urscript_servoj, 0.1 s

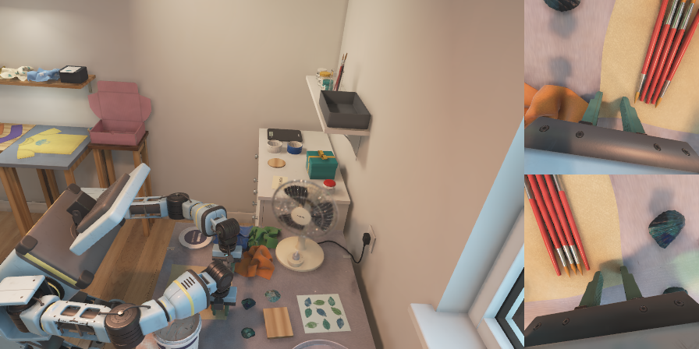R joints 141 17 -94 62 -78 89 -45, 675 -106 14, 0 10 -99, 100 0 0, 32. L joints 134 13 -80 59 -89 96 -44, 675 81 14, 0 -10 -99, -100 1 0, 32. Torso joints 164. Base. Camera 786 -988 1129, 0 86 -52, 100 3 6
servoj([2.4590, 0.3026, -1.6348, 1.0855, -1.3539, 1.5548, -0.7864]) # right
rq_move(181) # right
servoj([2.3383, 0.2278, -1.3907, 1.0312, -1.5617, 1.6819, -0.7663]) # left
rq_move(180) # left
set_torso([0.164])
set_base([0.000, 0.000, 0.0000])

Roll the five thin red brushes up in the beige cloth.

servoj([2.4549, 0.3022, -1.6362, 1.0844, -1.3543, 1.5522, -0.7875]) # right
servoj([2.3359, 0.2261, -1.3917, 1.0263, -1.5618, 1.6808, -0.7686]) # left
set_base([0.000, 0.000, -0.0001])
